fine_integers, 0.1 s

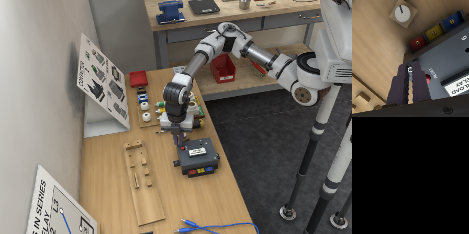R 688 164 67, 0 0 -100, -100 -1 0, 7. Base. Camera 498 966 926, 17 -72 -67, -98 -18 -6
68771,16392,6686,-22324,22079,24,739,0,0,0

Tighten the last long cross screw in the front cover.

68671,16453,6594,-22340,22076,-13,2241,-12,-1,1
